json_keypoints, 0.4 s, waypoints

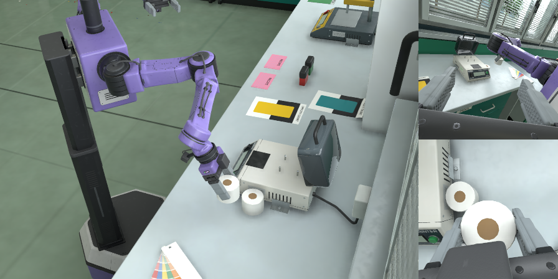R 266 -716 149, 34 -26 -90, -61 -79 -1, 71. L 342 66 389, 11 -99 -7, -99 -11 11, 94. Camera -113 -1743 1230, 24 74 -63, 93 -36 -7
{"right": {"points": [224.3, -685.2, 257.3, 293.4, -679.8, 149.2, 237.7, -752.2, 148.6]}, "left": {"points": [328.8, 185.3, 397.3, 285.5, 59.7, 395.4, 398.0, 72.8, 382.5]}}

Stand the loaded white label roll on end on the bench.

{"right": {"points": [165.5, -698.4, 176.9, 230.8, -696.7, 68.6, 182.7, -760.6, 68.1]}, "left": {"points": [328.6, 185.4, 397.5, 285.2, 59.8, 395.5, 397.8, 72.9, 382.7]}}
